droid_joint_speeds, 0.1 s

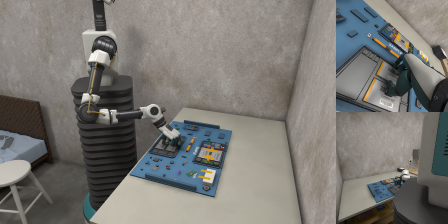R joints -24 32 114 1 -61 51, 331 -400 12, 0 0 -100, 86 -51 0, 27, tips 16 18 107, 17 76 108, 6 45 63, -11 43 56, -22 42 50. Torso joints 458. Base. Camera 129 -1439 682, 15 90 -40, 99 -17 0

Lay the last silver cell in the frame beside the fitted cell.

[0.00, 0.00, 0.00, 0.00, 0.00, 0.00, 0.68, 0.000, 0.000, 0.000, 0.000, 0.000, 0.000, 0.000, 0.000, 0.000, 0.000, 0.000, 0.000, 0.000, 0.000, 0.000, 0.000, 0.000, 0.000, 0.00]
